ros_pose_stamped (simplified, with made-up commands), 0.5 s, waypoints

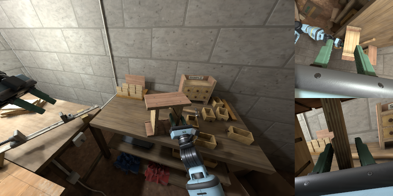R 606 -146 937, 95 18 26, 18 -98 0, 44. L 471 378 1106, 6 -70 -71, 100 7 1, 44. Base. Head 1 35. Camera 201 2 1332, 82 2 -57, 3 -100 0
right_pose: {position: {x: 0.6064, y: -0.1462, z: 0.9373}, orientation: {x: -0.606, y: -0.057, z: -0.790, w: 0.072}}
right_gripper: {position: 0.0443}
left_pose: {position: {x: 0.4711, y: 0.3778, z: 1.1060}, orientation: {x: 0.633, y: 0.676, z: -0.255, w: 0.279}}
left_gripper: {position: 0.0437}
base: {forward: 0.0000, left: 0.0000, turn_left: 0.000}
head: {pan: 0.025, tilt: 0.603}

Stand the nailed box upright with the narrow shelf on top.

right_pose: {position: {x: 0.6072, y: -0.1462, z: 0.9373}, orientation: {x: -0.607, y: -0.057, z: -0.790, w: 0.072}}
right_gripper: {position: 0.0043}
left_pose: {position: {x: 0.4710, y: 0.3777, z: 1.1061}, orientation: {x: 0.633, y: 0.676, z: -0.255, w: 0.279}}
base: {forward: 0.0002, left: -0.0001, turn_left: 0.000}
head: {pan: 0.023, tilt: 0.603}
